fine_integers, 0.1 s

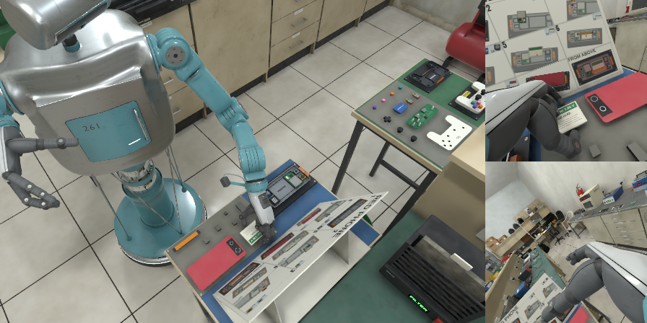R 449 -67 428, 47 85 -23, 84 -51 -19, 96, tips 15 -12 123, 21 106 124, 4 106 125. L 537 278 9, 14 -41 -90, -95 -31 -1, 38, tips 15 -11 114, 15 -83 115, 7 -44 74. Base. Camera 907 107 930, -54 22 -81, 40 91 -2
44866,-6699,42816,-18264,-8445,-12859,9600,1500,-1200,12308,2123,10562,12426,403,10632,12533,53708,27778,891,23022,-16660,5301,3772,1476,-1058,11360,1503,-8300,11488,656,-4362,7385,0,0,0

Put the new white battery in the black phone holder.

44868,-6697,42815,-18263,-8446,-12858,9600,1500,-1198,12309,2123,10560,12426,403,10630,12534,53709,27793,907,23022,-16665,5310,3221,1576,-1558,10660,1603,-7800,10688,657,-4392,7314,-2,-7,0
